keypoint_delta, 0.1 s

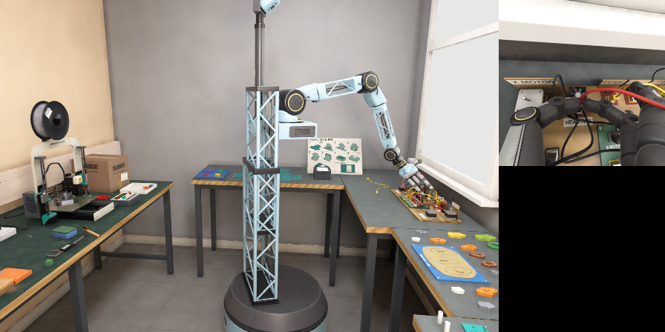R 1046 572 1987, 64 73 -23, -23 -10 -97, 3, tips 0 -15 159, 30 93 177, 0 11 162, -30 93 177. Base. Camera 635, 0 21 98, 100 0 0

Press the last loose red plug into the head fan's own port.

R499499500499500496501501504t500511493i500501499m500483490r500499500 B500500500
